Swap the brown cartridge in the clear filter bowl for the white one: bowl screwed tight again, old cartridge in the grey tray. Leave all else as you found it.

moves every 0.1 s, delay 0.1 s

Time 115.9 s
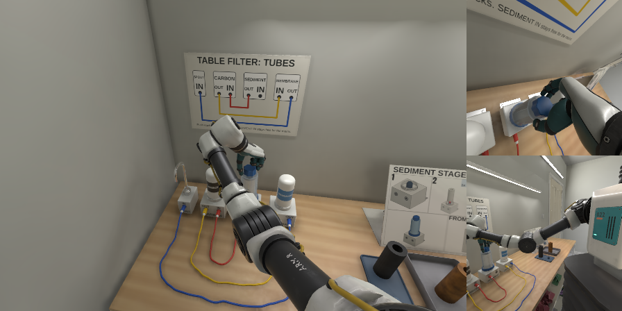C534 R515624413500600500579500561055t515512624i524582626m506582625r490540560l478540554e514601325 E464533

R500497498500445500500r500501504l500499505
R500498498500445501500i500499500
R500498499500445501500
R500498499500444501500r500500502
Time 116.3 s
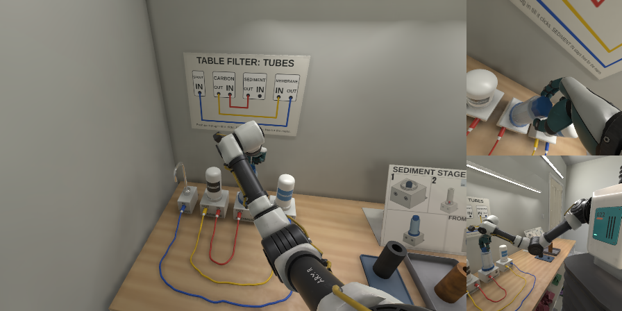C534 R515624413500600499516500599052t515513624i523580625m506580625r490541564l478539559e530612320 E464533

R499497499500444501500
R499498499500446501500r500499501
R500497499500447501500
R500497499500449502500
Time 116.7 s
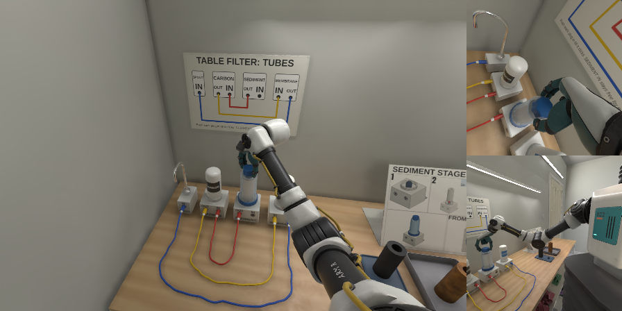C534 R515624413501600500444501583052t515513624i523580625m506580625r490540566l478539559e546608322 E464533

R500497499500451502500
R500497499500456501500
R500497499500462501500
R499497498500472500500
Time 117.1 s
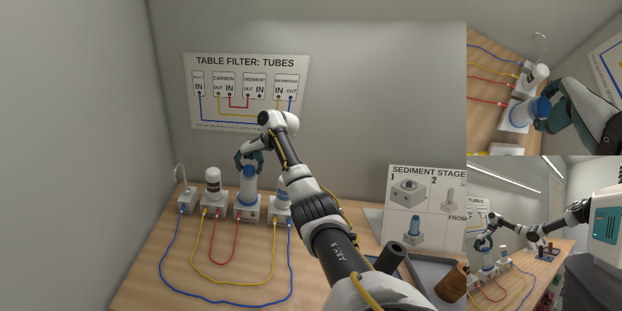C534 R515624413500600500405500532052t515513624i523580625m506580625r490540566l478539559e545596330 E464533

R499497497500485500500
hold
R501498497
hold
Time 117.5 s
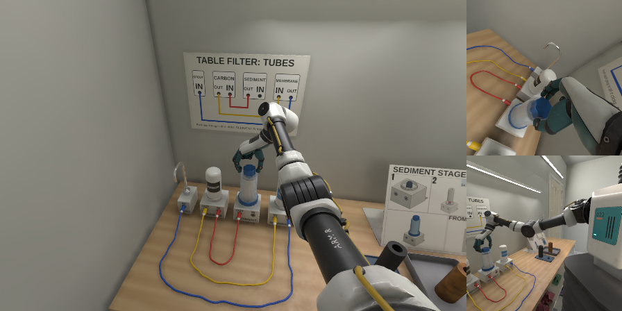C534 R515624413500600500401500514052t515513624i523580625m506580625r490540566l478539559e539587334 E464533

hold
hold
Rt500511500i500489500m500489500
Rt500512500i500488500m500488500
Rt500508500i500493500m500493500
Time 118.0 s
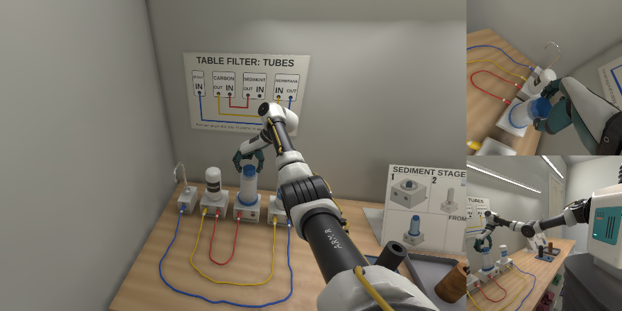C534 R515624413500600500401500514043t515517624i524575626m506575626r490540566l478539559e539587334 E464533

R500498497500503500500t501510498i500499499m500498498r500500499l501500499
R500498498500513500500t503528492i499491497m500491495r500500497l501501498
R500498498500525500500t505542484i498482494m499483492l501501497
R499498497500537500500i498481494m499482493r500500497
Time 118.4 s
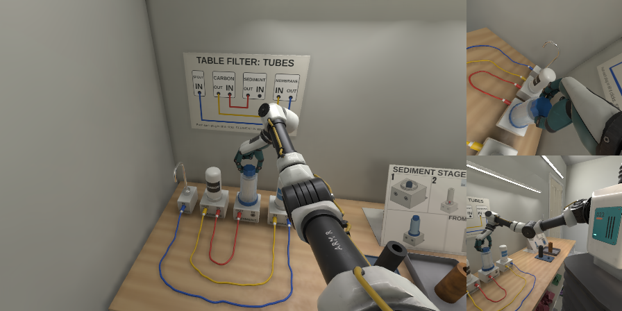C534 R515624413500600500402500520038t514520624i524572625m506573625r490540565l479539559e541589333 E464533

R499498497500544500500t505542483i497477494m499479493r500500497l500500498
R498498497501549500500t506542483i497477493r500500497l500500498
R498498498501552500500m500479492r500500497l500500498
R498498498500555500500t507541483m500479492r500500497l501501498
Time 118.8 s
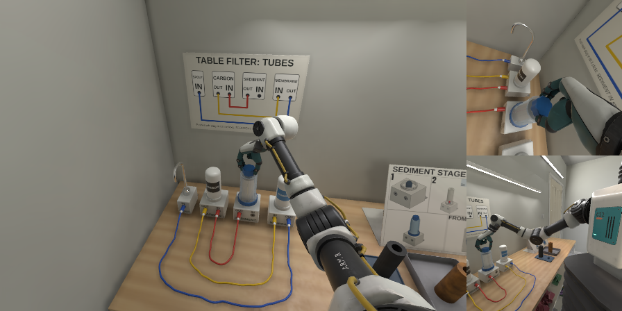C534 R515624413500600500435500576035t513522624i524572625m505572625r490540561l479540555e548606323 E464533

R499498498500557500500t508539485i498479494m500481493l500501498
R499498498500559500500t508536487i498481495m500482494r500501497l500501498
R499498499500559499500t507534488m500483494l500500498
R498498499499559499500t507533489i497482495m500484494l500501498
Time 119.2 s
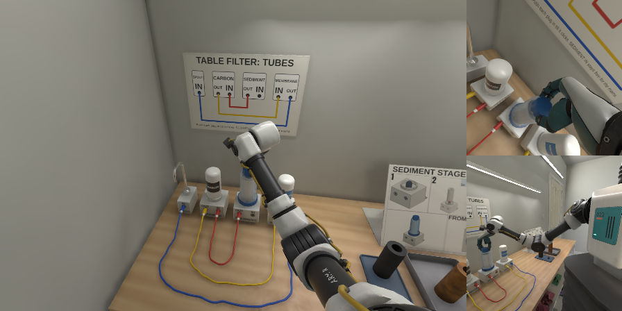C534 R515624413499600500497500600035t513522624i525572625m505572625r490540558l479541553e538612320 E464533

R498498498499560499500t506532490m500485495r499501499
R498498498500556499500t506531490i497483496
R498498498500552499500m500486495r499502499
R498498498499547499500i498484496
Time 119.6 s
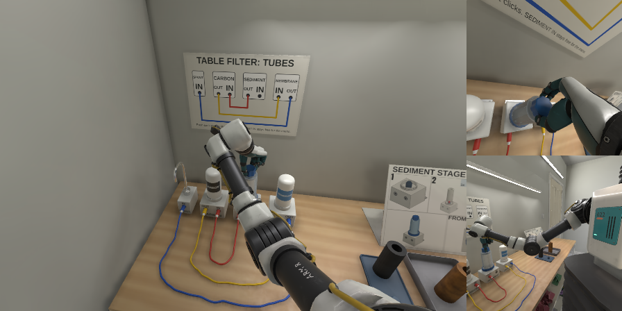C534 R516624413499600501576500565036t514521624i523572625m505572625r490542556l478542551e515603324 E464533

R498498498499539499500i498483495
R498498499499532499500t505532490i498482495m501485495
R499497499499521500500
R499497498t506534489i498481495m501484495
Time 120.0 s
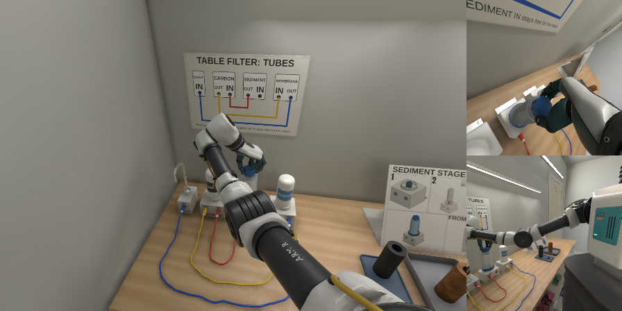C534 R516625413500600500598500520036t513521624i523572625m505572625r490543556l478542551e507587330 E464533

R499497498500502500500i498482495m500484494
Rt507533489
hold
R500498498500500500500
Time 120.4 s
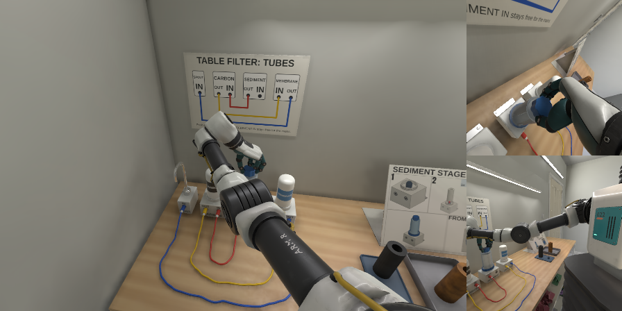C534 R516625413500600501599500515036t513521624i523572625m506572625r490543556l478542551e507586330 E464533

hold
hold
hold
R499498499t505525493i499487497m500488496
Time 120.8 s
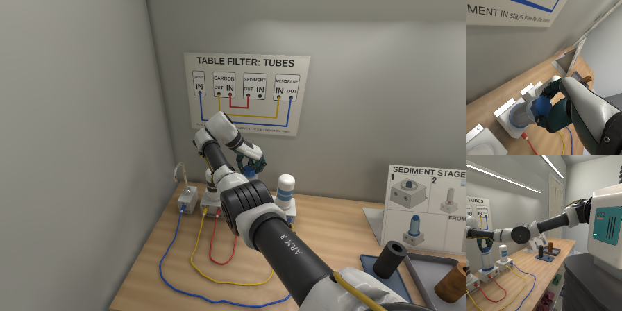C534 R516625413500600501599500515036t514521624i523572625m506572625r490543556l478542551e507587330 E464533

R498497499499498500500t502509498i500495499m500496499
R498497498499494500500t500499500i500501500m500501500
R499498498499488500500t500497500i500503500m500503500
R499498498499478500500t500495500i499505500m500505500
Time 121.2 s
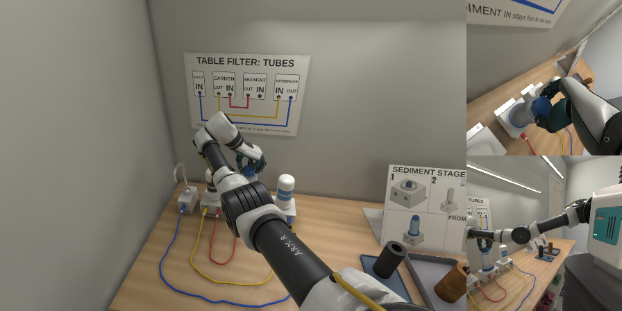C534 R515625413500600501598500522040t514519624i524574625m505574625r490543556l478542551e508590329 E464533

R499498498499469500500t501491500i500508500m501508500r500498504l501498502
R500498498500459500500t501494500m501508500r500499504l501498505
R501498498500452500500t501497500i500502500m501504500r500498507l500499504
R500498498500447500500t501501500i500499500m500499500l500499503
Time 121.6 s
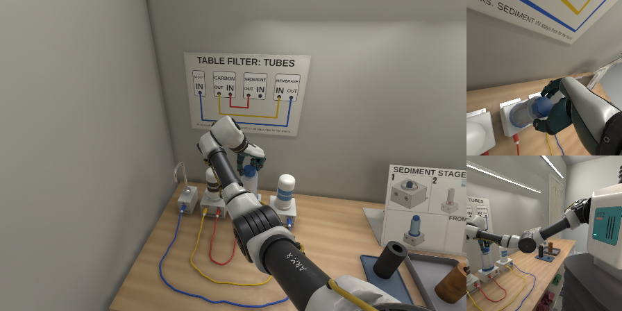C534 R516625413500600500579500561054t514512624i524581625m506582625r490541559l479540554e514601325 E464533

R500497498500445500500r500500504
R500497498500444500500r500500502l500500502
R500497498500444501500r500500502l500500502
R499498499500444501500r500500502
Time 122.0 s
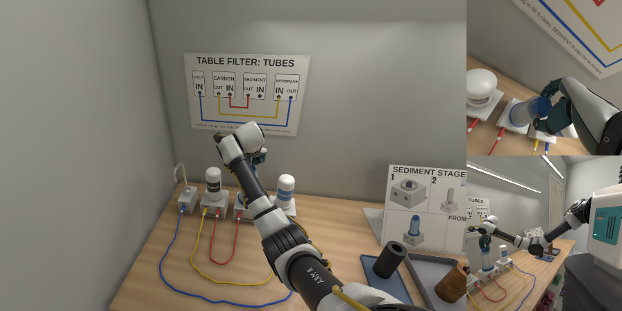C534 R515625413501600499507500600052t515513624i523580625m506580625r490541564l478539557e535612320 E464533

R499498499500444501500r500500502l501500502
R500497499500445501500
R500497499500447502500
R500497499500450502500l500500501
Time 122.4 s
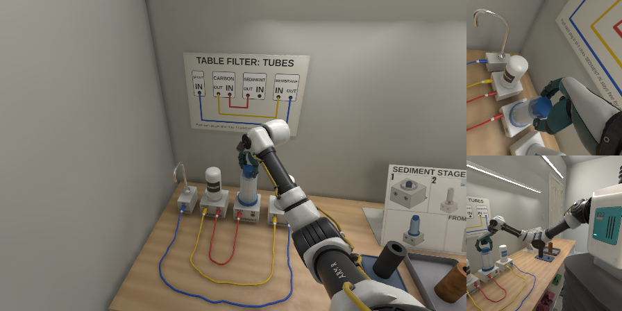C534 R515625413502600500444501583052t515513624i523580625m506580625r490541566l479539559e547608322 E464533

R500497499500451501500
R500497499500456501500
R499497499500462501500
R499497497500472500500
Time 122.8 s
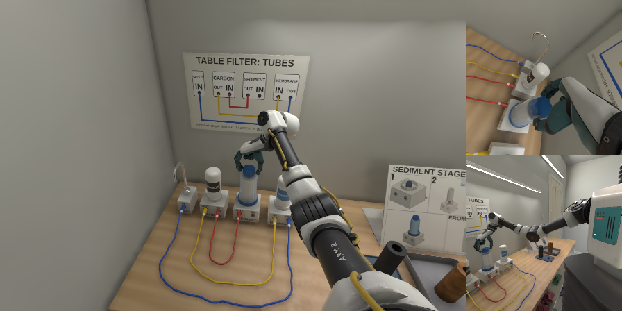C534 R515625413500600500406500533052t515513624i523580625m506580625r490541566l478539560e545596330 E464533

R499497497500485500500
hold
hold
hold
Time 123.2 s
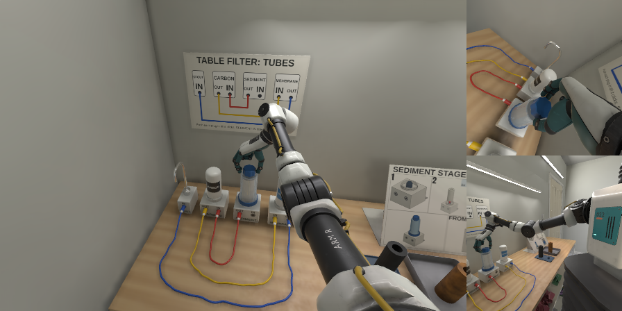C534 R515625413500600500401500514052t515513624i523580625m506580625r490541566l478539560e539587334 E464533

hold
Rt500505500i500495500m500495500
Rt500512500i500488500m500488500
hold
R500497497500502500500t500509499i500497499m500497499r500500499l501500499
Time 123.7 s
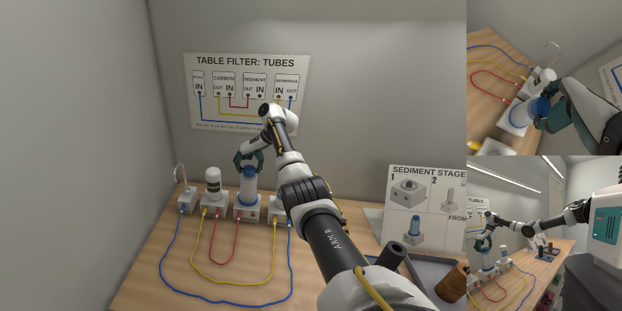C534 R515625413500600500401500514040t515518624i524573626m506573625r490541566l478539560e539587334 E464533

R500498498500512500500t502525493i499491497m500493496r500500497l501500497
R500498498500525500500t504541485i498483495m499485493
R500498497501537500500t505541484i498481495m499483493r500500497
R499497497501545500500t505543482i497476493m499479492r500500497l501500498
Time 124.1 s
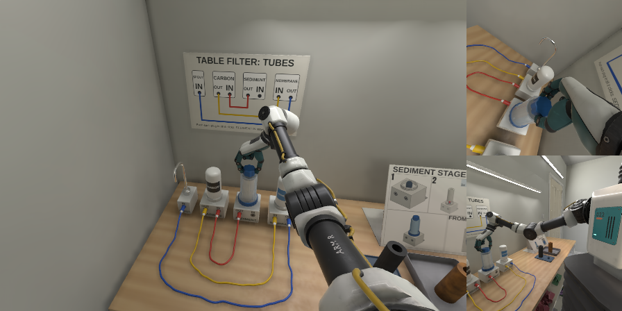C534 R515625413500600499405501530037t515521624i524573625m506572624r490540564l479539557e543593331 E464533

R498498498500550500500m500478492l501500498
R498498498500552500500r500500497l500500498
R498498498500555500500r500500497l500500498
R499498498500557500500t505541484i497478494m499479493l500500498
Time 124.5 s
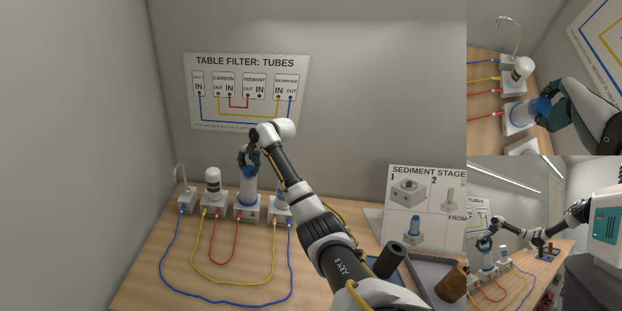C534 R515625413500600500450500586036t514522624i525572625m506572625r490540561l479539555e546609321 E464533

R499498499500559500500t505538485i497479494m499480493r500501497l500501498
R499498499500559499500t505536487i497480495m500481494l500501498
R499498499500560499500t505534488i497482495m500483494r500501498
R499498498500560499500t505533489i497483495m500484494r500501498l500501499
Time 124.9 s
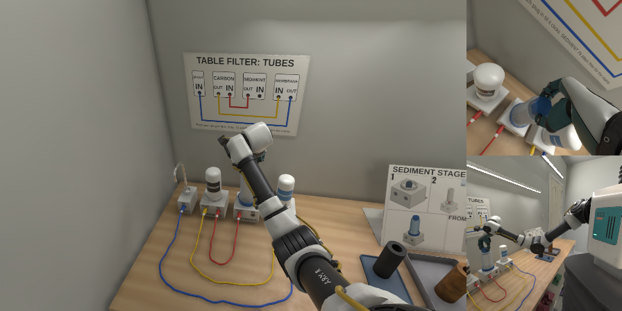C534 R515625413499600500517500599036t514521624i524572625m506572625r490541558l479540552e533612320 E464533

R499498498499557499500t505531490i497484496m499485495l500501499
R499498498499552499500t505530491r500501499
R499498498499547499500r500502499
R499498498500539499500t504531490
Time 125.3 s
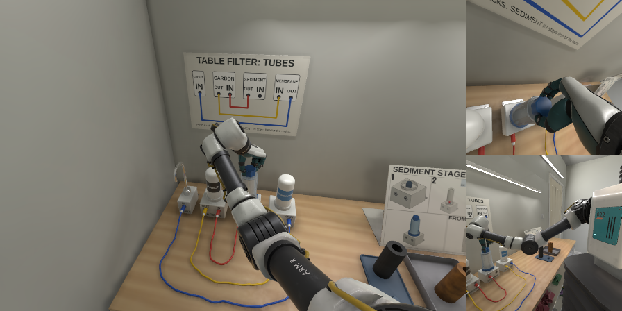C534 R516625413499600500581501559036t515521624i524573625m505572625r490542556l478541551e515603324 E464533

R499497498499532499500t505532490i498483496
R499497498499521500500t505534488i498482495m501484494
Rt505536487i498480495m500482494
hold
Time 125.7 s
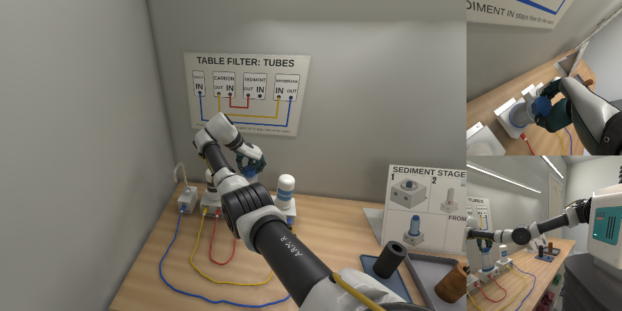C534 R516625413500600500598500517036t515521624i523573625m505572625r490543556l478541551e507587330 E464533

hold
Rt504525493i498487497m501488496
R499497497500499500500t501506499i500497499m501497499
R499497497500494500500t500499500i500502500m500502500
